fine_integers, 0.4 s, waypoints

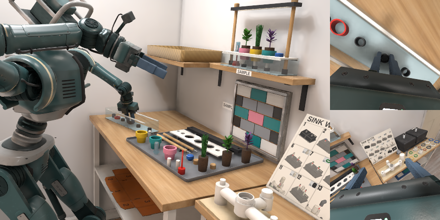R 480 -303 424, 91 7 -40, 8 -100 0, 110. L 230 574 25, 12 32 -94, 94 -34 0, 22. Base. Camera 560 -1116 517, -8 97 -24, 99 9 5
48004,-30331,42381,-25946,-1056,-16903,11000,23011,57392,2518,-23887,-16692,-4213,2211,0,0,0

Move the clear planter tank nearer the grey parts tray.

47986,-30378,42368,-25943,-1054,-16904,11000,22974,57268,2034,-23876,-16685,-4229,31,-2,4,0
